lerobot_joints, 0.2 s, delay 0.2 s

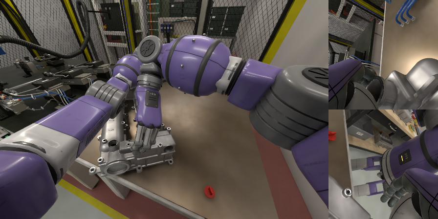R joints 122 -15 -87 64 134 -106 -146, 320 188 1066, -25 37 -90, -73 -68 -7, 64, tips 14 7 124, 21 86 126, 4 87 125, -13 87 121. L joints 97 26 -21 36 -10 -84 19, 647 506 1007, -32 33 -89, -75 -66 2, 57, tips 20 -12 125, 22 -84 125, 4 -84 126, -13 -84 122. Torso joints 436. Base. Head 26 39. Camera 163 38 1330, 70 34 -63, 43 -90 0
{"right_j1.pos": 121.7, "right_j2.pos": -15.4, "right_j3.pos": -86.9, "right_j4.pos": 63.9, "right_j5.pos": 134.3, "right_j6.pos": -106.2, "right_j7.pos": -145.7, "right_grip.pos": 67, "right_thumb_x.pos": 14.5, "right_thumb_y.pos": 7.2, "right_thumb_z.pos": 124.2, "right_index_x.pos": 20.9, "right_index_y.pos": 86.4, "right_index_z.pos": 125.8, "right_middle_x.pos": 4.0, "right_middle_y.pos": 86.7, "right_middle_z.pos": 125.3, "right_ring_x.pos": -12.5, "right_ring_y.pos": 86.8, "right_ring_z.pos": 121.5, "left_j1.pos": 97.3, "left_j2.pos": 25.8, "left_j3.pos": -20.7, "left_j4.pos": 36.2, "left_j5.pos": -10.0, "left_j6.pos": -84.1, "left_j7.pos": 18.9, "left_grip.pos": 60, "left_thumb_x.pos": 19.9, "left_thumb_y.pos": -11.8, "left_thumb_z.pos": 124.7, "left_index_x.pos": 21.9, "left_index_y.pos": -84.0, "left_index_z.pos": 125.5, "left_middle_x.pos": 4.2, "left_middle_y.pos": -83.8, "left_middle_z.pos": 125.9, "left_ring_x.pos": -12.8, "left_ring_y.pos": -83.5, "left_ring_z.pos": 121.6, "t1.pos": 435.8, "forward.pos": 0.0, "left.pos": 0.0, "turn_left.pos": 0.0, "pan.pos": 25.7, "tilt.pos": 38.9}

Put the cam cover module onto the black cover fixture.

{"right_j1.pos": 117.0, "right_j2.pos": -14.7, "right_j3.pos": -86.3, "right_j4.pos": 63.1, "right_j5.pos": 134.2, "right_j6.pos": -105.3, "right_j7.pos": -149.2, "right_grip.pos": 67, "right_thumb_x.pos": 14.6, "right_thumb_y.pos": 7.3, "right_thumb_z.pos": 124.3, "right_index_x.pos": 20.8, "right_index_y.pos": 86.6, "right_index_z.pos": 125.8, "right_middle_x.pos": 3.5, "right_middle_y.pos": 86.9, "right_middle_z.pos": 125.0, "right_ring_x.pos": -12.7, "right_ring_y.pos": 87.2, "right_ring_z.pos": 121.6, "left_j1.pos": 96.9, "left_j2.pos": 25.8, "left_j3.pos": -20.9, "left_j4.pos": 36.8, "left_j5.pos": -10.5, "left_j6.pos": -83.9, "left_j7.pos": 19.4, "left_grip.pos": 62, "left_thumb_x.pos": 19.9, "left_thumb_y.pos": -10.4, "left_thumb_z.pos": 124.7, "left_index_x.pos": 21.9, "left_index_y.pos": -84.8, "left_index_z.pos": 125.5, "left_middle_x.pos": 4.2, "left_middle_y.pos": -84.7, "left_middle_z.pos": 125.9, "left_ring_x.pos": -12.8, "left_ring_y.pos": -84.5, "left_ring_z.pos": 121.6, "t1.pos": 435.9, "forward.pos": 0.0, "left.pos": 0.0, "turn_left.pos": 0.0, "pan.pos": 25.7, "tilt.pos": 38.9}
